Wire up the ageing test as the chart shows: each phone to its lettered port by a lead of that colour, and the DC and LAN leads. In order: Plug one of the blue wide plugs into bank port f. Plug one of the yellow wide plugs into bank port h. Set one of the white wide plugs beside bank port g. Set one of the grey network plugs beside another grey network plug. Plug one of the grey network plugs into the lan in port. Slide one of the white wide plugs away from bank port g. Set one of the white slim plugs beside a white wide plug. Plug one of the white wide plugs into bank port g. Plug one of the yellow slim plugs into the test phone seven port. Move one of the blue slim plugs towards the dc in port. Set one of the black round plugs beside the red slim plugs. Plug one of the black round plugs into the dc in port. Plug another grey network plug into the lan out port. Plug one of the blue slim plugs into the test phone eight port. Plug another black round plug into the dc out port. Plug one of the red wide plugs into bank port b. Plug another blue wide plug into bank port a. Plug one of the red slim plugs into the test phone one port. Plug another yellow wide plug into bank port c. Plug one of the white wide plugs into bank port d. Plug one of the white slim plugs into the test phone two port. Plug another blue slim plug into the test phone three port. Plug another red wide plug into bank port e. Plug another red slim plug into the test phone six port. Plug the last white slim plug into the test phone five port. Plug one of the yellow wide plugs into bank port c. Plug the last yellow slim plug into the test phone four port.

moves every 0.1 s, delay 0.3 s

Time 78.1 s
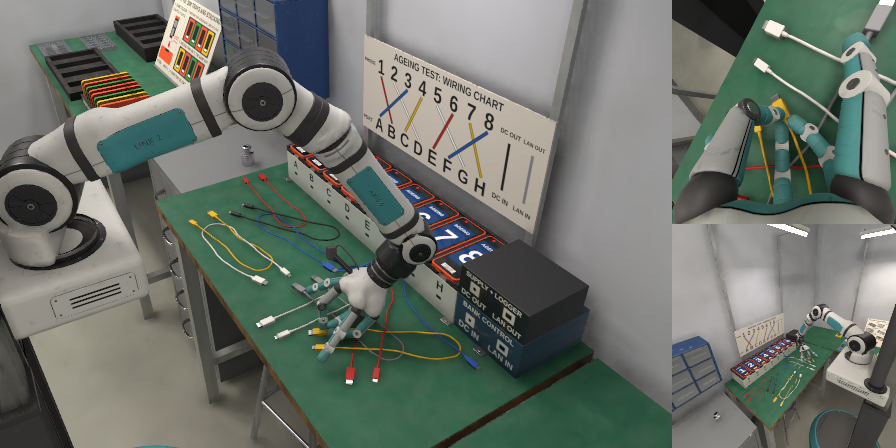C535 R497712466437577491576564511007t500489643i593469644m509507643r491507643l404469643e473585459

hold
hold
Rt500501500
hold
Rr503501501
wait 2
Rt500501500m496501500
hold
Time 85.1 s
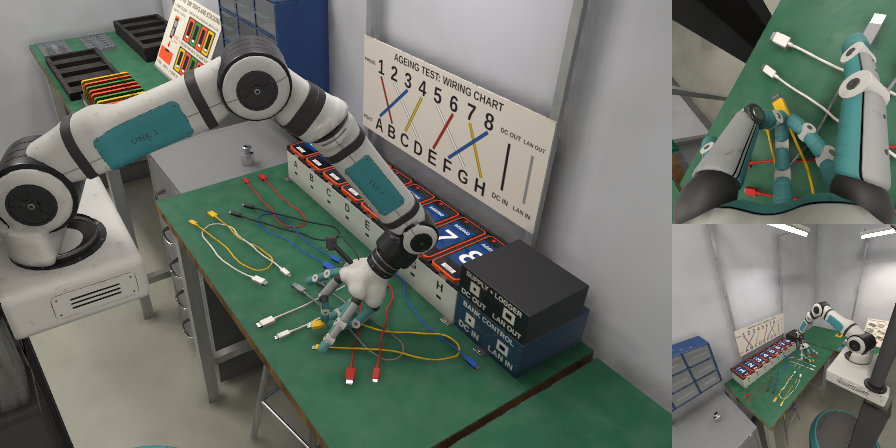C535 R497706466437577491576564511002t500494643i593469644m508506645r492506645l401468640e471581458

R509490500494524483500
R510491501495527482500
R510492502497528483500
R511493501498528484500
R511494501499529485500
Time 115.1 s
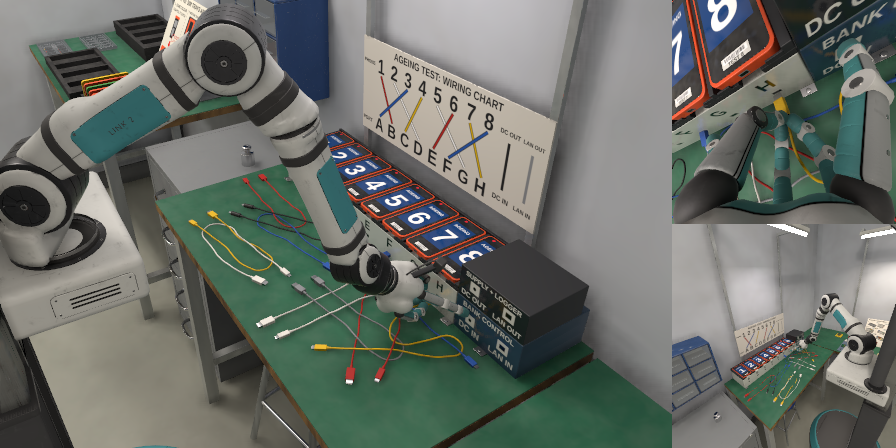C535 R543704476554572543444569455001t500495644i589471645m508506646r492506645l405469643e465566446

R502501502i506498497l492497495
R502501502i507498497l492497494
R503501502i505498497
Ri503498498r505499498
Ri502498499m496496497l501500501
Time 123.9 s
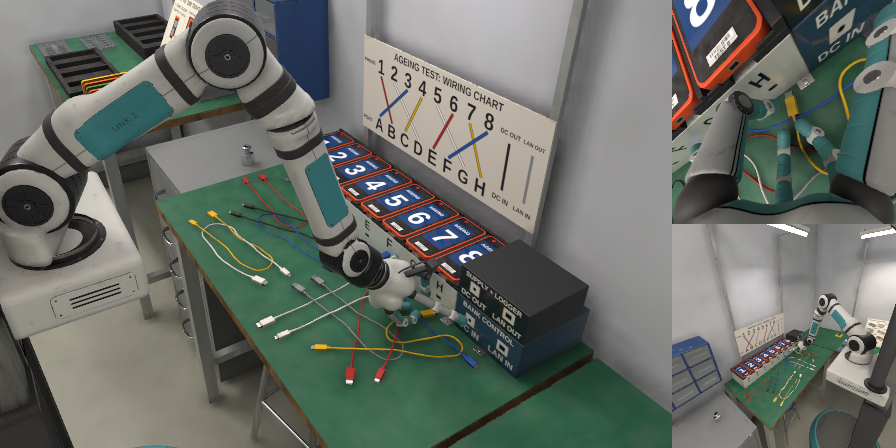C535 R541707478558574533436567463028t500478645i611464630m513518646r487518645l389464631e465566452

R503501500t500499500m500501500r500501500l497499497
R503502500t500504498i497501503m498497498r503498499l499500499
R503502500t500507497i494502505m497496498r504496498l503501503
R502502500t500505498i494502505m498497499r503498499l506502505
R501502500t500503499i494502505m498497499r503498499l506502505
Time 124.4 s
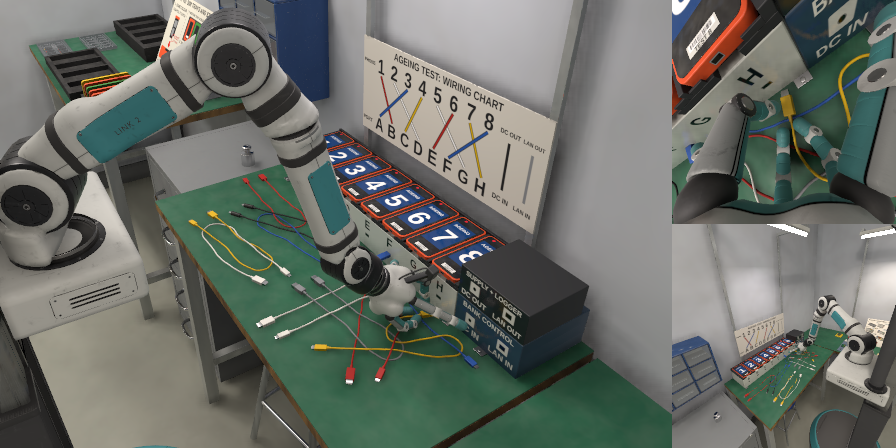C535 R542710478558574534436567463025t500479646i612463629m512516646r487516645l390464632e467569451

R499502499t500500501i494502505m499500500r501501500l505502504
R499502499t500501500i494502504m499499500r502500500l504501503
R499502498t500500501i494502504m500501500r501502501
R499503498t500502499i494502504m499500500r502501501
R498503498t500501500i493502504m500501501r502502501l501500501
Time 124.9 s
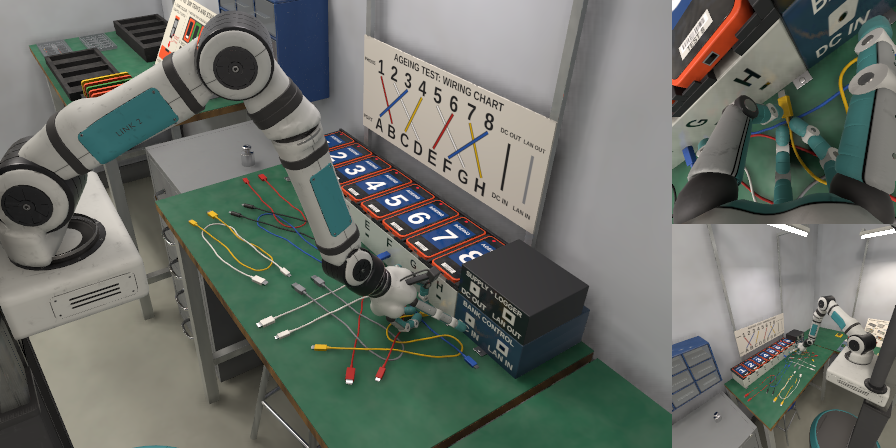C535 R542711478558574534436567463014t500485644i603466637m509512644r489511643l397467638e467570451

R498503499t500502499i493502504m499500501r503502501
R499504499t500502499i494502503r503502500
Rt500500501i495502502m499502501r502504501
Rt500501500m499502501r503503501
Rt500502499m498502500
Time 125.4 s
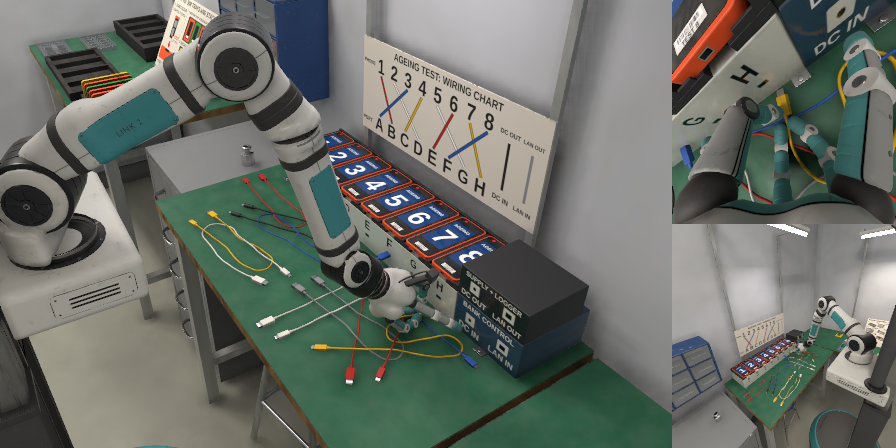C535 R542712477558574534436567463010t500487644i593469643m509508643r489508643l400468640e468571451

Rr504503501
R500502499m498502501r504503501l499500500
Rt500501500
Ri500500501
Rm499502500l501500501
Rt500501500m498501500r504503500l503501502
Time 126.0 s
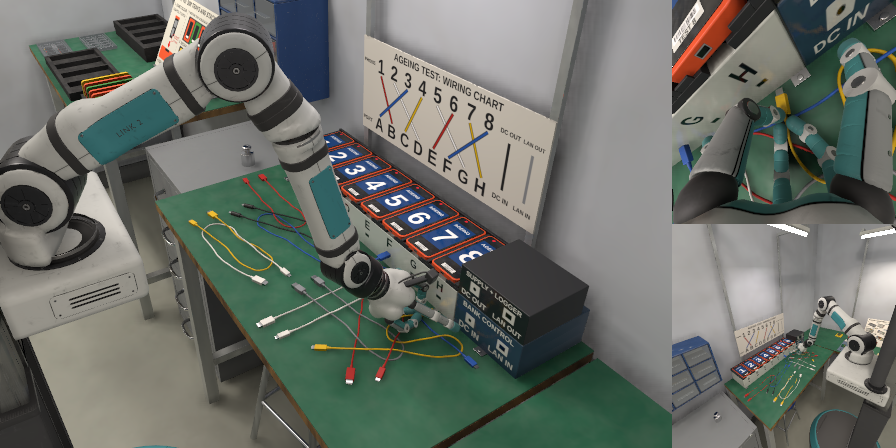C535 R541712477558574534436567463006t500489643i589471645m508507643r490506643l401468641e468571451

Ri499500500l502501501
hold
Rr504503501l501500500
Rl503501501
Rl504501502
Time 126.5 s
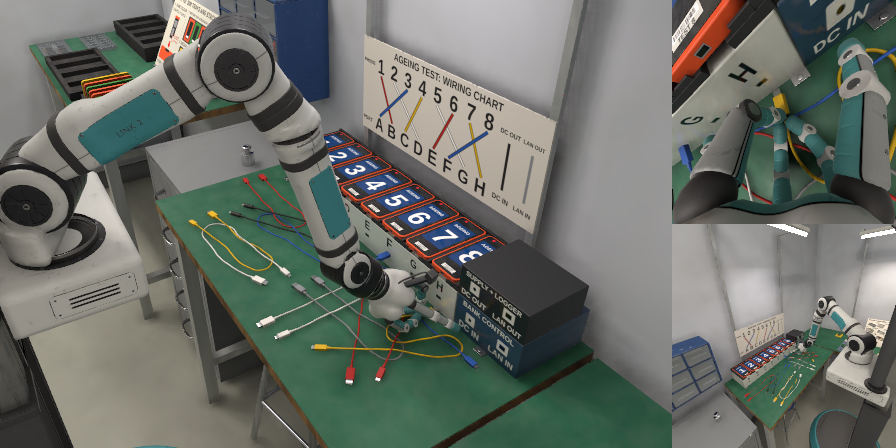C535 R541712477558574534436567463005t500490643i589471645m507506643r490506643l403469642e468571451

Rt500501500l504501502
Rr504503500l505501502
Rr504502500
Rl503501501
hold
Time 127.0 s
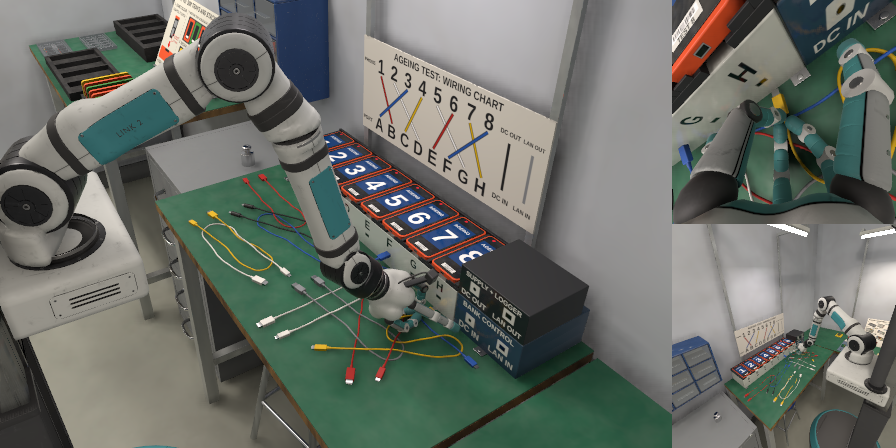C535 R541712477558574534436567463004t500491643i589471645m507506643r490506643l407470644e468571451

hold
Rm498501501
hold
Rm498501500
R500501499t500501500
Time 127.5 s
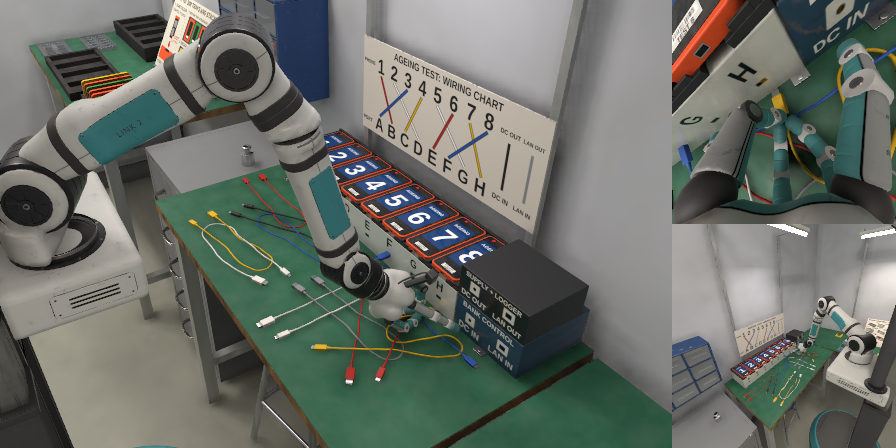C535 R541712477558574534436567463003t500491643i589471645m507506643r490505643l411471645e468571451

hold
hold
Rr504502500
Rm498501500
hold
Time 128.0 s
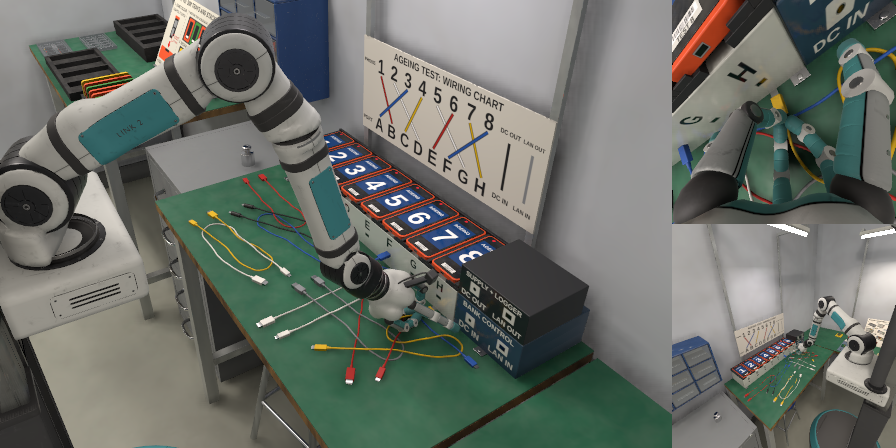C535 R541712477558574534436567463002t500492643i589471645m506506643r490505643l411471645e468571451

hold
hold
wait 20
R500498499
R499495498
R498492498
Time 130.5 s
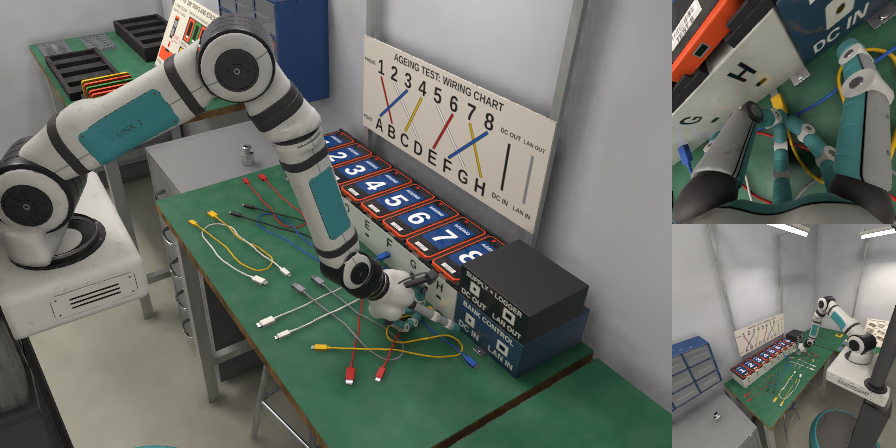C535 R541712477558574534436567463002t500492643i589471645m506505643r490505643l411471645e468571451

R497490498t500501500m498500500r504501500
R497488498t500497504i524492484m500503503r501504503l476492484
R497488498t500499504m499501503r502502503
R498492499t500501503m498499502r503500502
Rt500504500m497496500r504497500
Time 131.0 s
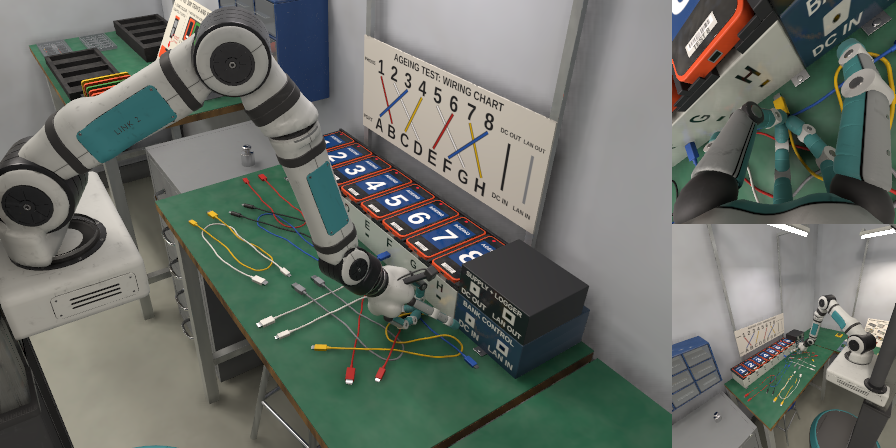C535 R541709476558574533436567463003t500492643i590471645m507507644r491507644l411471645e466568451

Rt500506499m495494501r505496499
R499499500t500506500i501500499m495494501r506494502
Rt500505501m494493499r506495501
Rt500505500r508493498
Rt500506498m495495497r506494497
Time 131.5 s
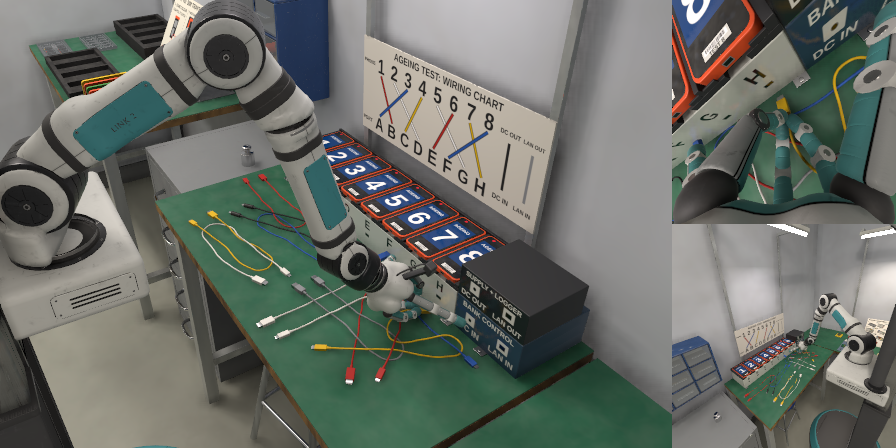C535 R540706476558574533436567463001t500494647i612463629m506507650r492507648l388463629e465566450

Rt500509494i497501502m493492495r507493495l502501502
Rt500513493i494502505m491489494r509490494l506502505
Ri494502505
Rt500502498i495502504m495497498r504498499l506502505
Rt500500497m496498498l503501503
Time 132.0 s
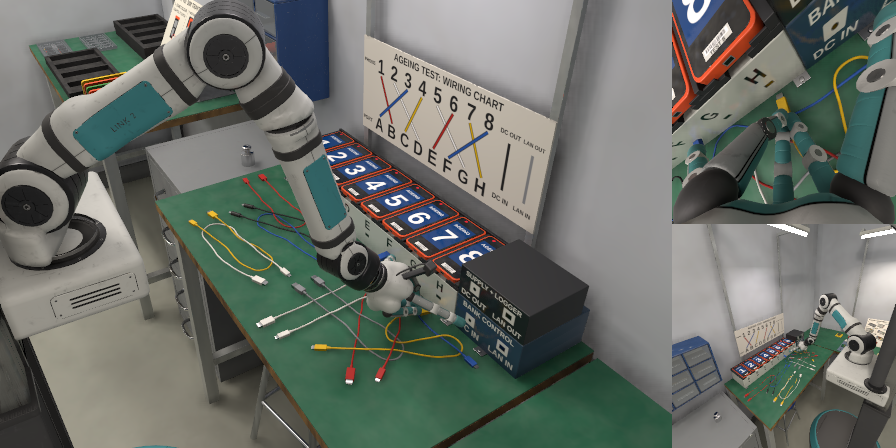C535 R540706476558574534436567463000t500495649i611464631m506505651r494505650l389464630e465566450

Ri502500499r504499498l498500499
Ri504498497l496499496
Rt500505497m494496497r505497497l497499497
Rt500507497i499500501l501500500
Ri496501503r505498498l503501503
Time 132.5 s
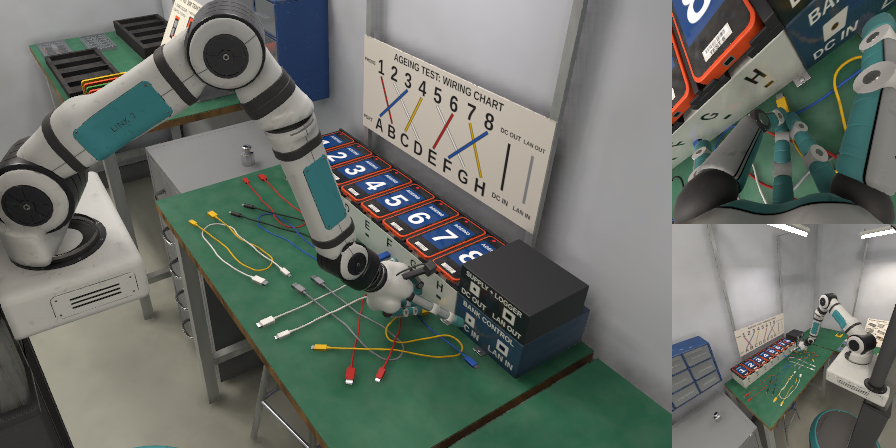C535 R540706476558574534436567463000t500492648i607465634m507504650r494503650l393465634e465566450

Rt500506497i495502504
Rt500505497i497501502m494497497r505499498
Rt500504497i500501500l501500501
Ri501500499
Rt500505497i501500500l500500499
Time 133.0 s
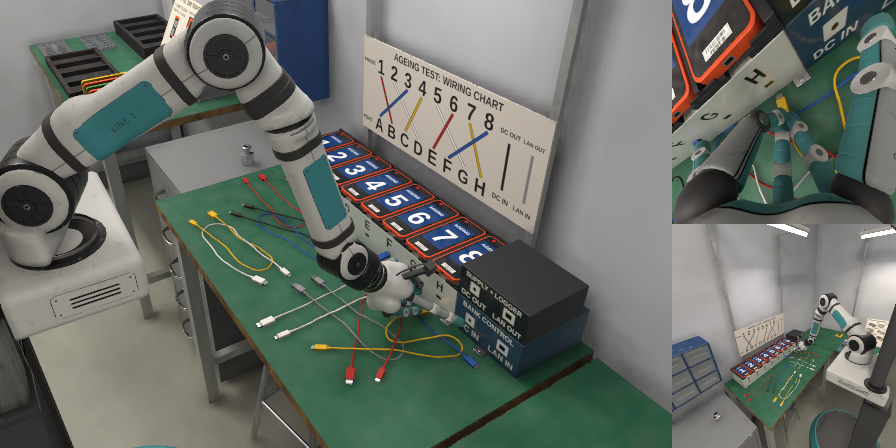C535 R540706476558574534436567463000t500493648i605466635m507504650r494503650l394465635e465566450

Ri499500501m494496497
Ri497501502l501501501
Rt500505497i498500501l503501502
Ri498501501m494497497
Rl503501502
Ri498501501m495497498
hold
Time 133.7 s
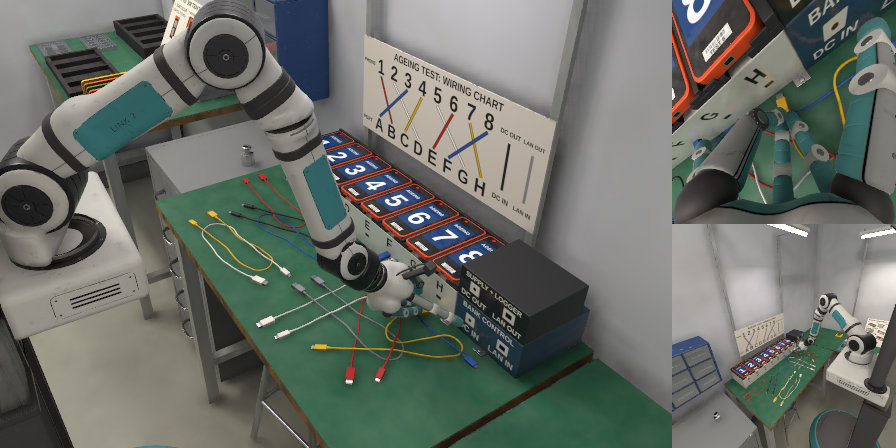C535 R540706476558574534436567463000t500492648i603466637m507503650r495503650l395466636e465566450

Rt500504497r504500499
hold
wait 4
Rt500504497i501499500m496497497r503501498l499500500
Rt500500498i505498497m499500498r499507501l495498497
R500498500t500495499i509497493m503507500r500506497l491497493
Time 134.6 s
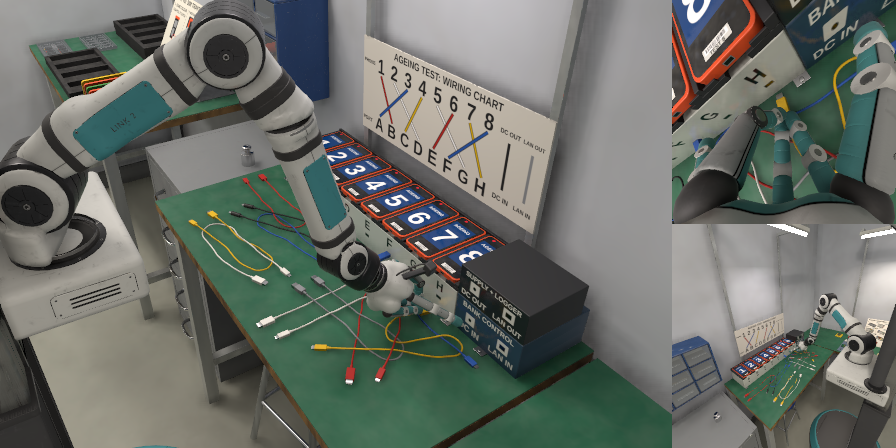C535 R540706476558574534436567463000t500491647i601467638m507503650r495502650l398467638e465566450

Rt500494500i509497492m503506497r497509498l492497493
Ri507498494
R499499499t500499501m500503498r498504499l496499496
Rt500498501m501504500r498503500
Rt500499500r499501499
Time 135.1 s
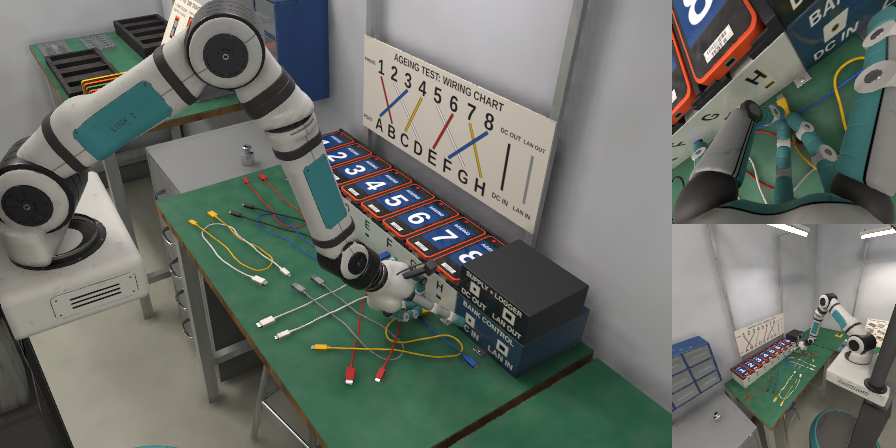C535 R540706476558574534436567463008t500487646i610464631m509507648r493509647l391464632e465566450

Rt500497500m502504500r498503500
R499498500m501503500r499502500l498499498
Rt500497500m501504500r498502500
Rt500497500m501503500r498502500l496499496
Rr499502500
Rt500499500r500501500
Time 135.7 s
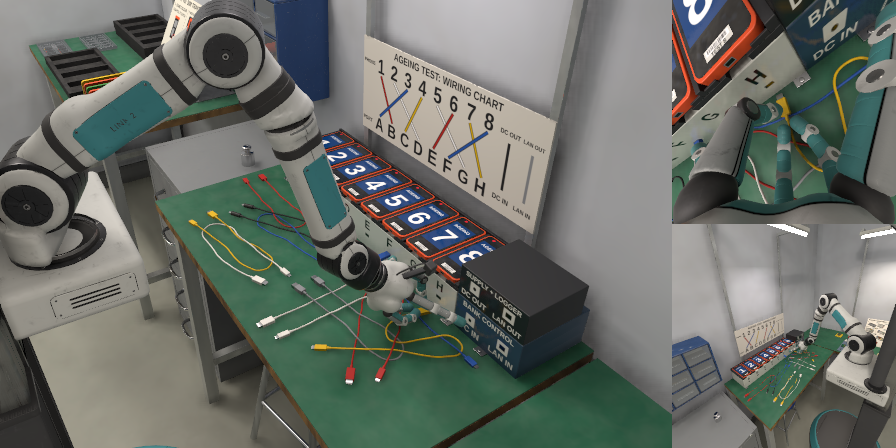C535 R540706476558574534436567463017t500483647i613463629m510512647r490514647l390464632e465566450

Rt500498500m502503500r499502500
R499498499
Rm501502500
hold
Rt500497500m501502500r498502500
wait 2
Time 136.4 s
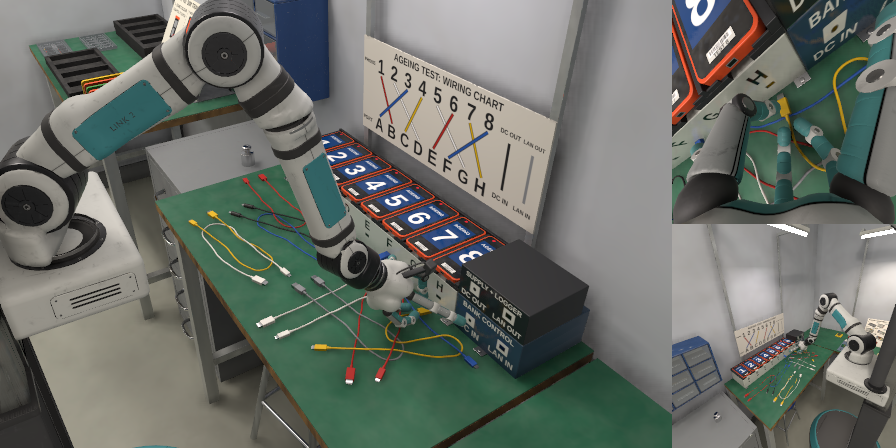C535 R540706476558574534436567463027t500478646i613463629m513517646r487518647l390464631e464565450

hold
R500498500t500499500m501501500r499501500
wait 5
R501503505499499502500t500501500m499499500r501499500l498499498
R502507509498499503500t500504498i498501502m498497498r503497498l499499499
R501509507t500501500i500499500m499499500r501499500l498499498
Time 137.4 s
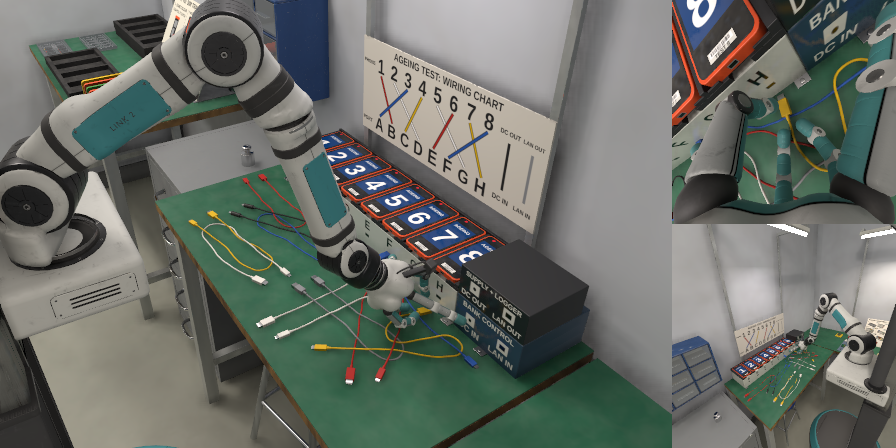C535 R540705476558574534436567463033t500476646i613463629m514519647r485520647l389464631e464565450

R500509502t500502499i499500500m499499499r501499499
R499506500t500504499i496501503m498497499r502497499l501500501
R500503500t500501501i501500499m499499501r501499501l498499498
Rt500498501m501501501r499501501
R500501500t500502499i500500501m499499499r501499499l500500499
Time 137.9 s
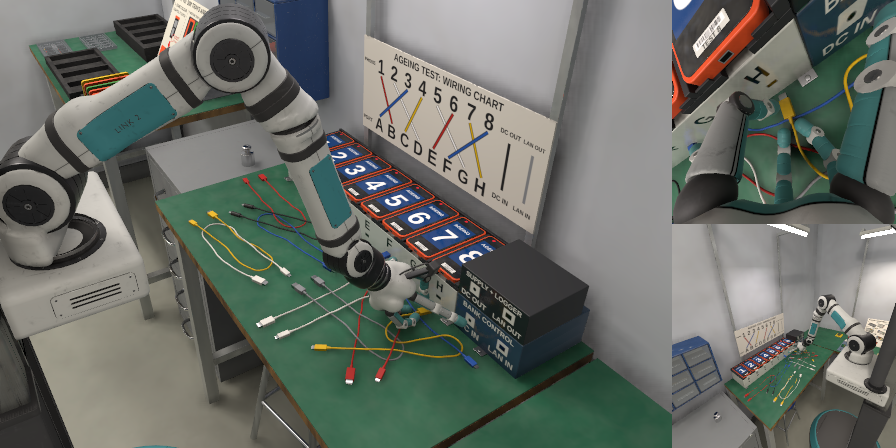C535 R541710479556576533434565461028t500478646i611463630m513518646r487517646l389464631e466568453

R500502499t500507497i494502505m497496498r503496498l505502504
R500502499t500505498i494502505m498498499r502498499l506502505
R500502499500500500500t500504498i494502505m498498499r503498499l506502505
R499501499t500500501i494502505m500500501r501501500l506502505
R498502499t500501500i494502505m499500500r502500500l506502505
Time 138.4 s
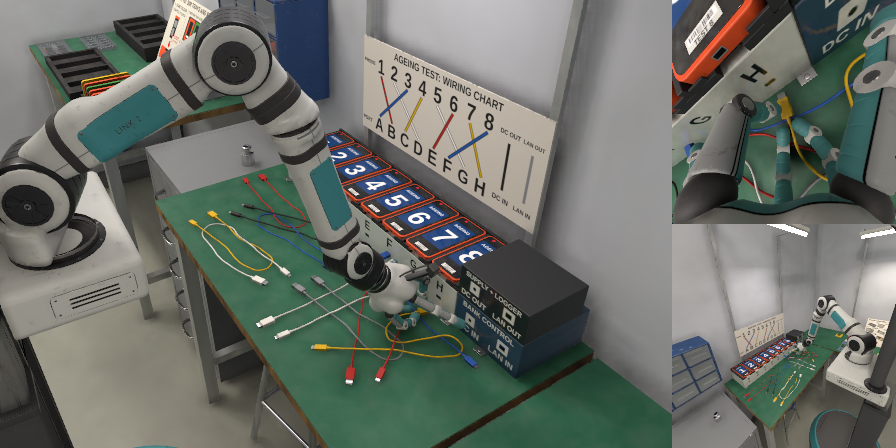C535 R541711479556576533434564461018t500483644i609464633m511514644r489513644l391464632e466569453

R498502498t500499501i494502504m500501501r501501501l506502504
R498503498t500502499i494502504m499500500r502500500l506502504
R498503498t500501500i494502504m500501501r501502501l506502504
R497503498t500502499i494502504m499501500r502501500l506502504
Rt500502499r503501500
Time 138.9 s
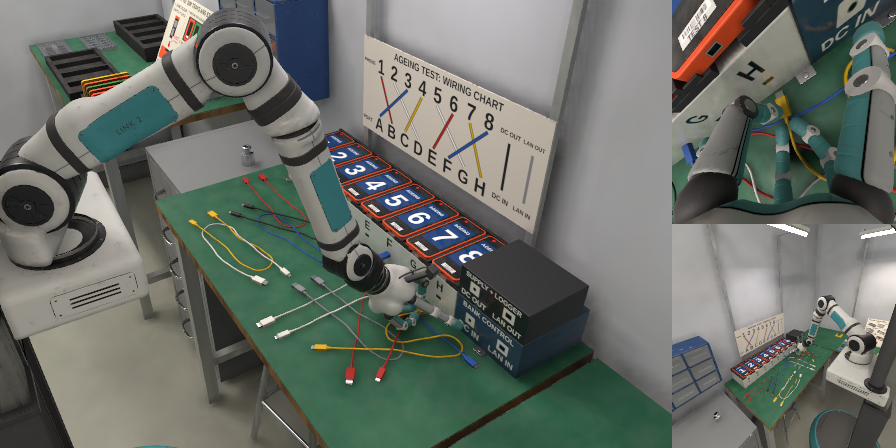C535 R541711479555577533434564461014t500485644i601467639m509511643r490511644l399467639e467569453

R498503498i498501501m498501500l502501501
Rt500499501m500503502r501504502
Rt500500501m499503501r502503501
Rt500501500i498501501m499503501r503503501l502500501
Rt500502499m498502501l502501501
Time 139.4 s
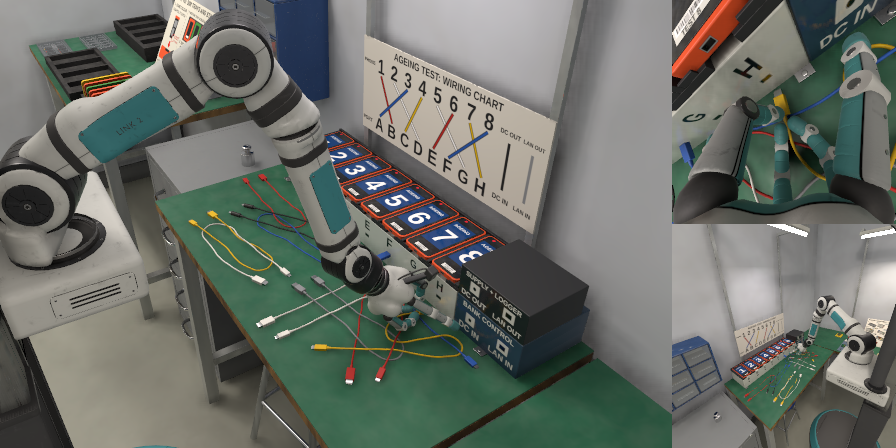C535 R540712478556576533434564461009t500487643i594470644m509508642r490507642l407470644e467570452

Rt500502499r503502501
Ri498500501m498502501
Rl502500500
Rt500501500i499500500m498502501r503502500
Rl502500501
Ri499501500
Rt500501500i499501500m498502501
Rr504502501
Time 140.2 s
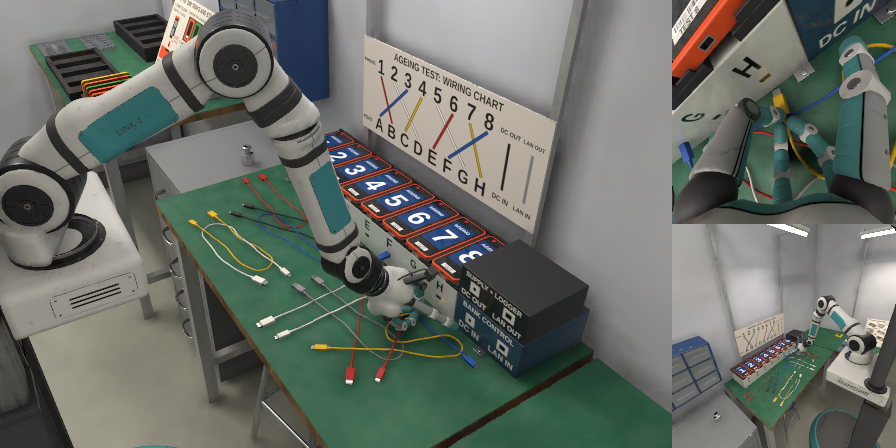C535 R540712478555577533434564461006t500489643i591470645m508507643r490506643l410471645e467570452

hold
Rt500501500m498502500r504502500
Rm498501500r504502500
hold
hold
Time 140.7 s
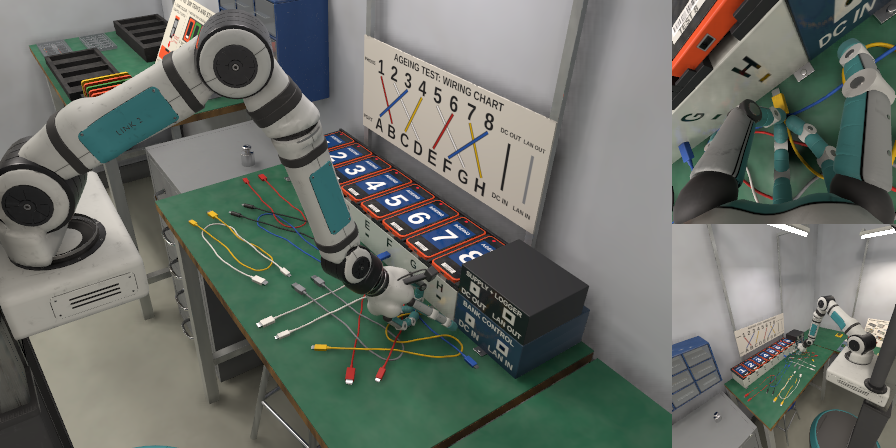C535 R540712478555577533434564461005t500490643i589471645m508506643r491506643l411471645e467570452

Rt500501500r504502500
hold
hold
Rr504502500
Rm497501500
hold
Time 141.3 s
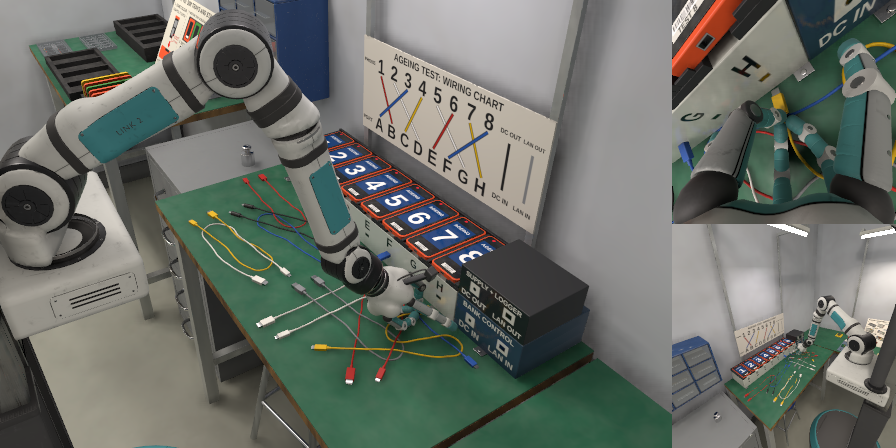C535 R540712478555577533434564461003t500492643i589471645m508506643r491505643l411471645e467570452

hold
Rr504502500
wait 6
Rr504502500
hold
hold
hold
hold
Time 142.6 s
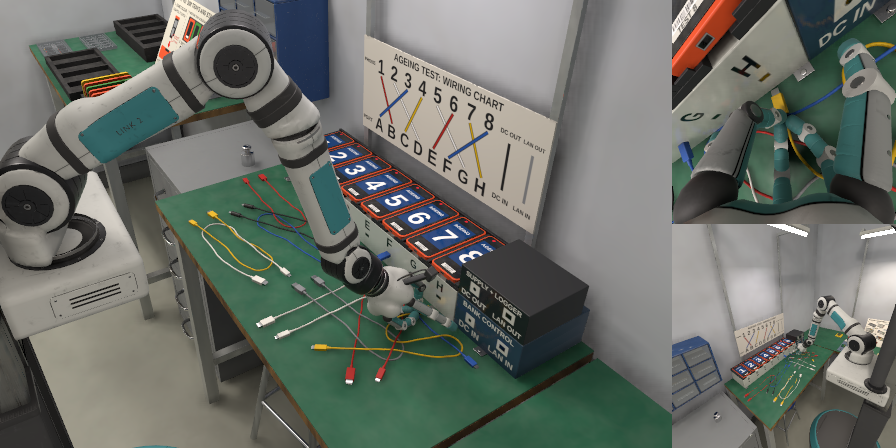C535 R540712478555577533434564461002t500492643i589471645m507506643r491505643l411471645e467570452

Rt500501500
hold
hold
Rm497501500r504501500
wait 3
Rm497501500
hold
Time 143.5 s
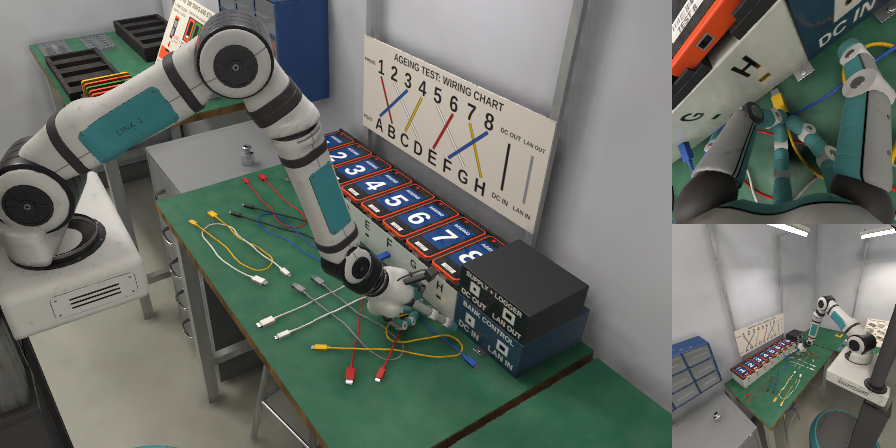C535 R540712478555577533434564461002t500492643i589471645m507506643r492505643l411471645e467570452

Rt500501499
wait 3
Rt500501500
R499500500
R499498499
R498495499m497500500r504501500
R497492498
R497490498t500501499r504500499
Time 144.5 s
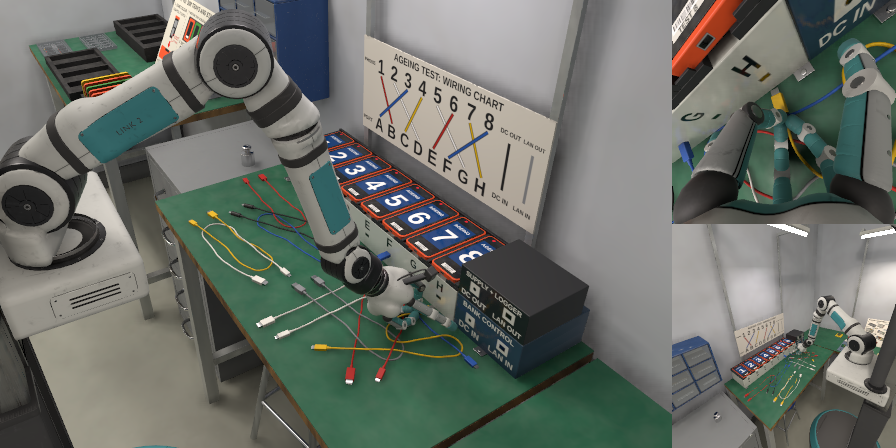C535 R540712478556577533434564461002t500492643i589471645m507506644r492505643l411471645e467570452

R497488498t500495503i524492484m500503502r501504502l476493484
R497488498t500499504m498500502r503501502
R498492498i518494487m497499501
R499496499t500504501m496496500r504498500l494498494
Rt500506500m495494502r506496502
